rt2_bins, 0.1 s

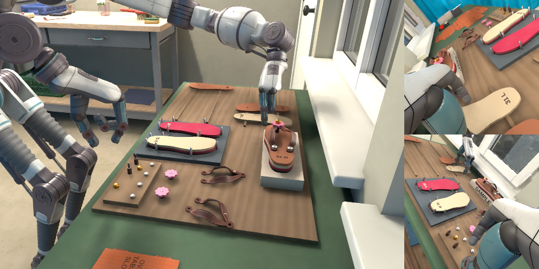R 533 -368 135, -1 0 -100, 85 53 0, 12, tips 22 35 153, 23 81 155, 8 55 93. L 859 59 37, 0 -1 -100, -4 100 -1, 46, tips 21 -12 154, 21 -104 155, 9 -54 93. Base. Camera 880 -910 464, -21 86 -47, 97 23 0

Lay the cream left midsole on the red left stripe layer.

0 128 128 128 128 128 128 229 128 128 128 128 128 128 128 128 128 128 128 127 128 128 128 155 128 128 128 128 128 128 128 128 128 128 128 128
